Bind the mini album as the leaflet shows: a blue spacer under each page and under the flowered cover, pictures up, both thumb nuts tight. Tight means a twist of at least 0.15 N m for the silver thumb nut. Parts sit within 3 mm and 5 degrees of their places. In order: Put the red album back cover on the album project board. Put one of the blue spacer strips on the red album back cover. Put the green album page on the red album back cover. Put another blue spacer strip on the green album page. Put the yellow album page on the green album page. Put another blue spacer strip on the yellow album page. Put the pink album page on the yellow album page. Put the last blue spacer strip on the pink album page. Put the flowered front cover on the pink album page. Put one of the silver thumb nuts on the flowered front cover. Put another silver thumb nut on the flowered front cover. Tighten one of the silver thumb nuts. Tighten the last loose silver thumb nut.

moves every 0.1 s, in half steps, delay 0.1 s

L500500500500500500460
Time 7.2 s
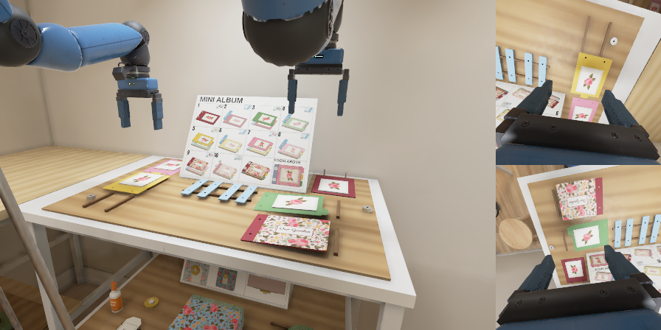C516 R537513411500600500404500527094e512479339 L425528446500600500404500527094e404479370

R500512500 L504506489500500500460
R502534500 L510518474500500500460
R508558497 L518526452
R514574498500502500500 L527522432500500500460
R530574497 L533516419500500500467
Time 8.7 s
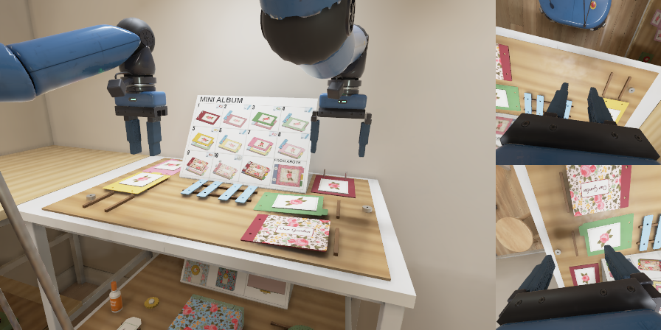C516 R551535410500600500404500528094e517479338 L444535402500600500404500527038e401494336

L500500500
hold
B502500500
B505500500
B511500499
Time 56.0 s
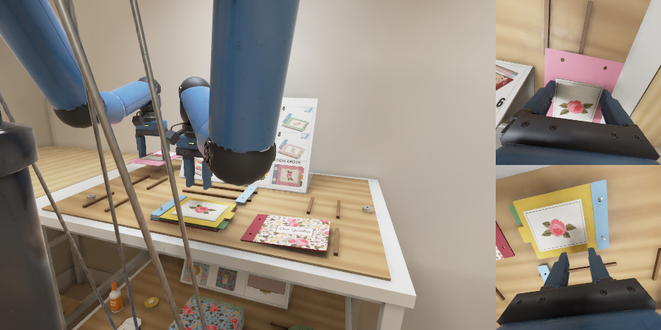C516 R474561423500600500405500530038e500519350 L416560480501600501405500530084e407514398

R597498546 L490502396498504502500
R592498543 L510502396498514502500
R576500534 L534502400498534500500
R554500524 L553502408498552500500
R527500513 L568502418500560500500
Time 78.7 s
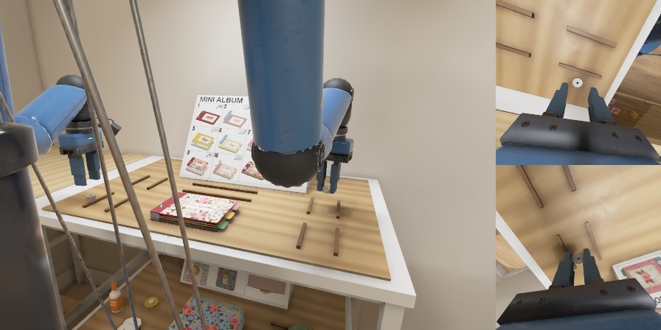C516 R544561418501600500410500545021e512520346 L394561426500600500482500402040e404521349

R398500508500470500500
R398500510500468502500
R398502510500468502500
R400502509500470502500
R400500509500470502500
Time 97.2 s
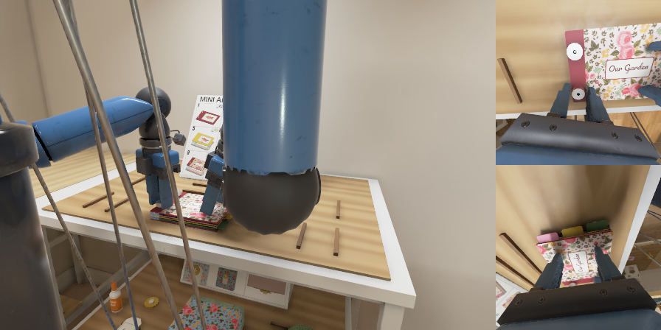C516 R480567404467594510471500404060e507521319 L449567405500600500584500446032e392521350

hold
L500500500500450500500
L500500500500400500500
L500500500500384500500
L500500500500384500500
L500500500500382500500
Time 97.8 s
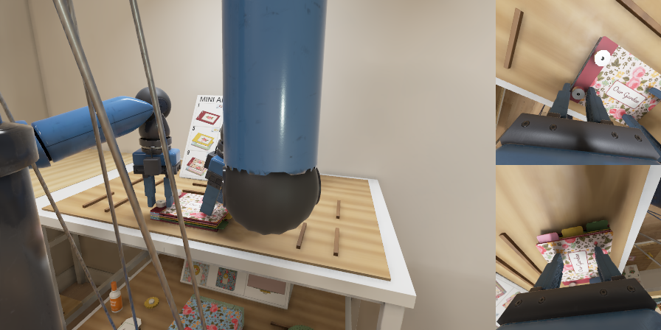C516 R480567404467594510471500404060e507521319 L449567405500600500597500524032e392521350

L500500500500382500500
L500500500500382500500
L500498500500382500500
L500498500500382500500
L500500500500382500500
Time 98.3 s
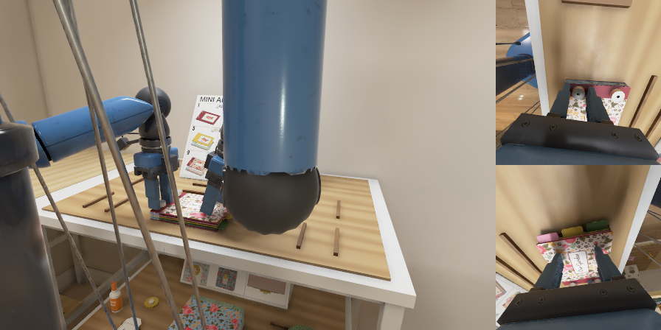C516 R480567404467594510471500404060e507521319 L449567405500600500520500598032e392521350

L500500500500382500500
L502500500500382500500
L502500502500384500500
L500500502500384498500
L500500500500382498500
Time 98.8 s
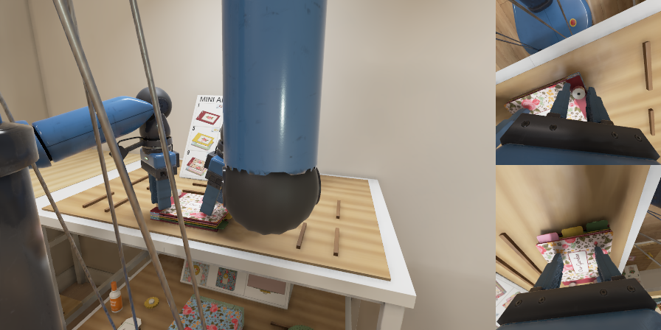C516 R480567404467594510471500404060e507521319 L449567405500600500421500561032e392521350

L500500500500382500500
L500500500500382500500
L500500500500382500500
L500500500500382500500
L500500500500382500500
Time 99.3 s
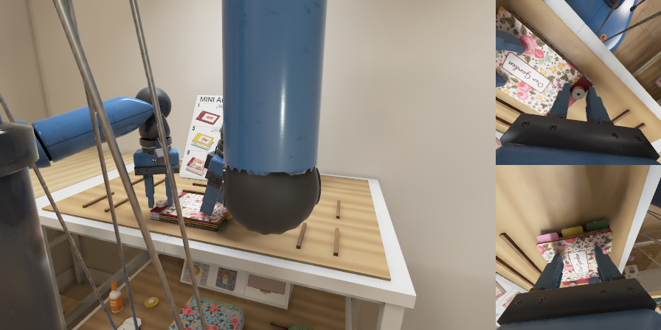C516 R480567404467594510471500404060e507521319 L449567405500600500411500455032e392521350

L500500500500384500500
L500498500500384500500
L500498500500382500500
L500500502502382498500
L500500502502382500500
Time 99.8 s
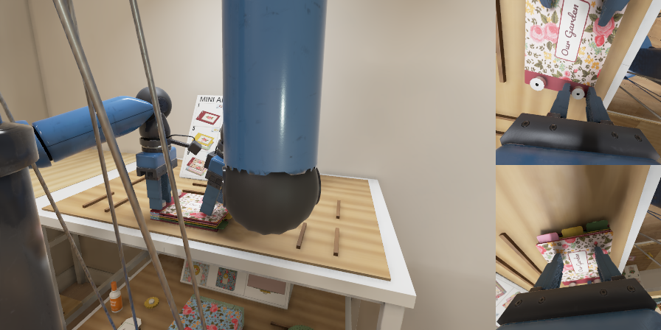C516 R480567404467594510471500404060e507521319 L449567405500600500489500401032e392521350

L500500500500390500485
L500500500500432500500
L500500500500476500500
hold
hold
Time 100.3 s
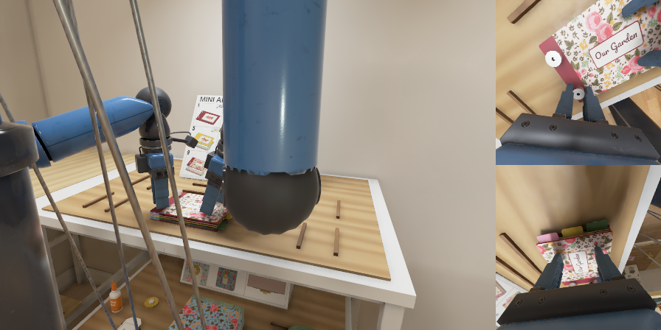C516 R480567404467594510471500404060e507521319 L449567405500600500551500414022e392521350

hold
L500500500500550500500
L500500500500600500500
L500500500500616500500
L500500500500616500500
L500500500500618500500
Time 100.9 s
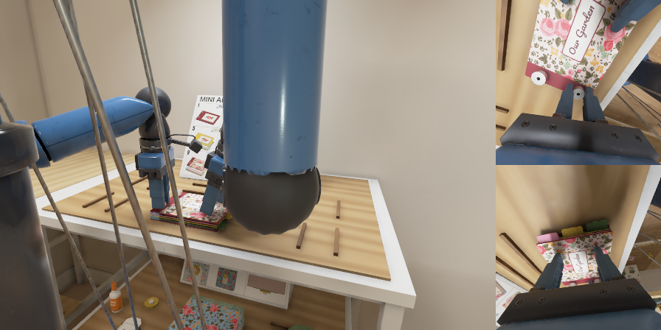C516 R480567404467594510471500404060e507521319 L449567405500600500473500404022e392521350

L500500500500618500500
L500500500500618500500
L500500500500618500500
L500500500500618502500
L500500500500618502500
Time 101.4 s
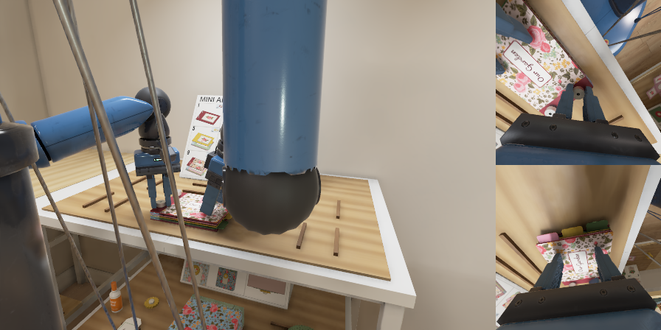C516 R480567404467594510471500404060e507521319 L449567405500600500402500483022e392521350

L500500500500618500500
L500500500500618500500
L500500500500618500500
L500500500500618500500
L500500500500618502500
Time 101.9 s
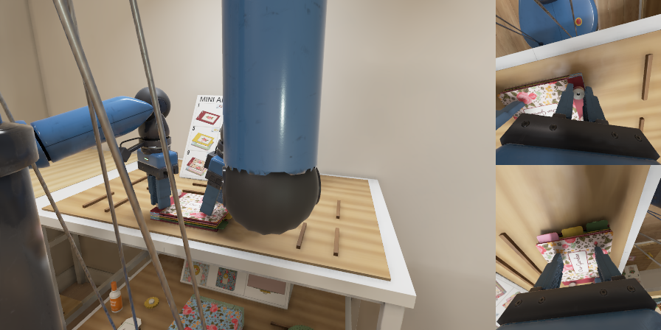C516 R480567404467594510471500404060e507521319 L449567405500600500441500581022e392521350

L502500500500616502500
L502500500500616500500
L502500500500618500500
L502500500500618500500
L502500500500618500500
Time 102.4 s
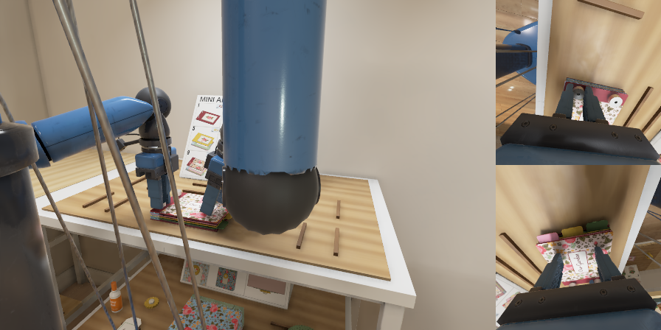C516 R480567404468594510471500404060e507521319 L449567405500600500547500588022e392521350

L502500500500618500500
L500500500500618500500
L500500500500618500500
L500500500500618500500
L500500500500618500500
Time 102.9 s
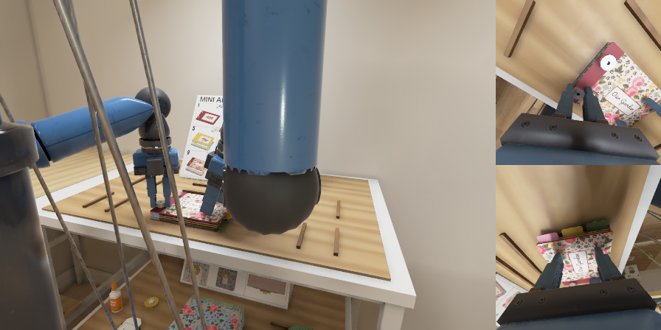C516 R480567404467594510471500404060e507521319 L449567405500600500600500497022e392521350

L500500500500610500510
L500500500500568502500
L500500500500524502500
hold
hold
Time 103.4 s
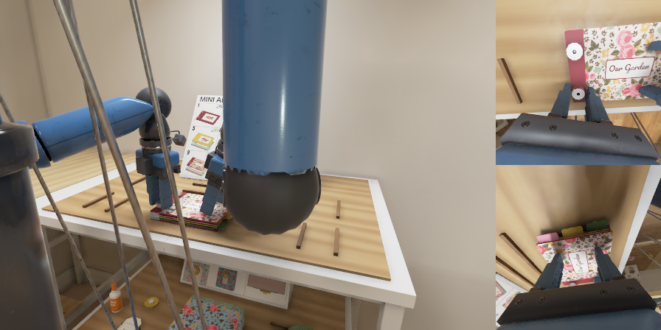C516 R480567404467594510471500404060e507521319 L449567405500600500584500446032e392521350

hold
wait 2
L500500500500450498500
L500500500500400498500
L500500500500384500500
L500498500500382500500
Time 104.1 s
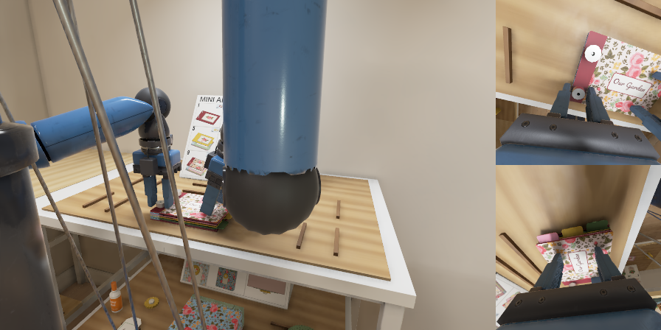C516 R480567404467594510471500404060e507521319 L449567405500600500600500503032e392521350

L500498500500382500500
L500500500500382500500
L500500502500382500500
L500500502500384500500
L500500500500384500500
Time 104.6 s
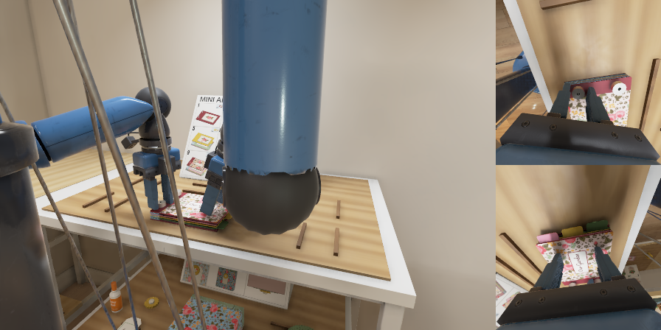C516 R480567404467594510471500404060e507521319 L449567405500600501542500591032e392521350

L500500500500382500500
L500500500500382498500
L500500500500382498500
L500500500500382500500
L500500500500382500500
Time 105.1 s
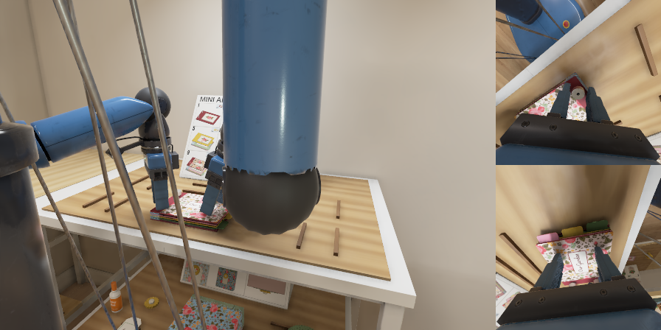C516 R480567404467594510471500404060e507521319 L449567405500600501436499577032e392521350

L500500500500382500500
L500500500500382500500
L502500500500384498500
L500500500500384498500
L500498500500382500500
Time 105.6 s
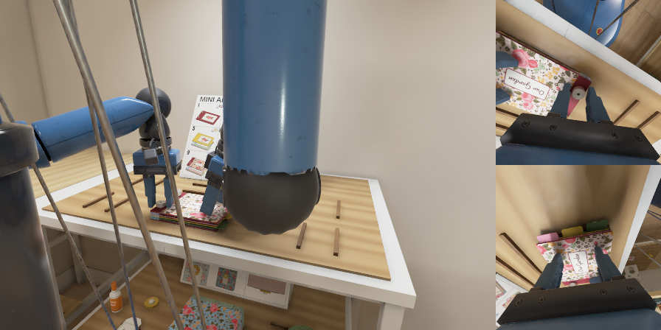C516 R480567404467594510471500404060e507521319 L449567405500600500401500488032e392521350

L500498500500382500500
L500500502500382500500
L500500502500382498500
L500500500500382498500
L500500500500382500500
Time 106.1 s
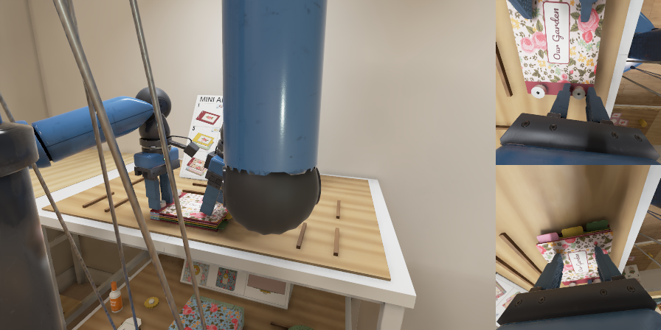C516 R480567404467594510471500404060e507521319 L449567405500600500479500402032e392521350

L500500500500384500500
L500500500500392500485
L500500500500432500500
L500500500500476500500
hold
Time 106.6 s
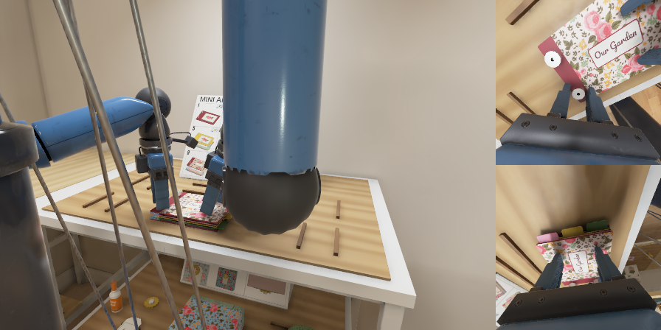C516 R480567404467594510471500404060e507521319 L449567405500600500551500414022e392521350

hold
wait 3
L500500500500550500500
L500500500500598500500
L500500500500616500500
L500500500500618500500
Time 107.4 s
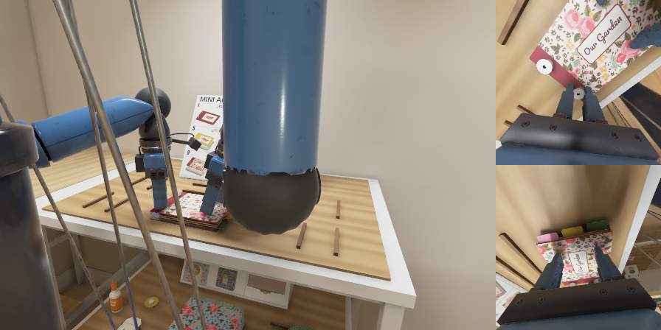C516 R480567404467594510471500404060e507521319 L449567405500600500506500400021e392521350

L500500500500618500500
L500500500500616500500
L500500500500618500500
L500500500500618500500
L500500500500618500500
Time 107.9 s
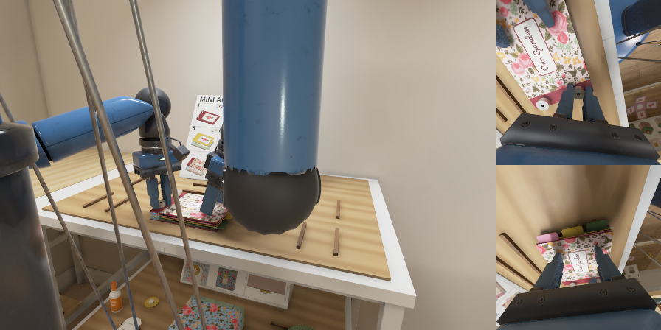C516 R480567404467594510471500404060e507521319 L449567405500600500413500451021e392521350

L500500500500618500500
L500500500500618500500
L500500500500618500500
L500500500500618500500
L500500500500616500500
